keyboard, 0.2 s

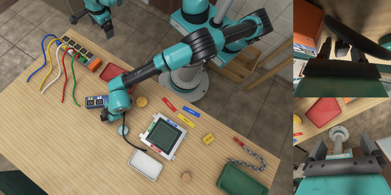R -170 613 547, 0 100 0, -66 0 75, 94. L -166 870 213, -41 90 -11, 40 7 -92, 55. Camera 895, 3 94 34, 100 -4 0

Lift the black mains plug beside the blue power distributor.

L> e1 x40
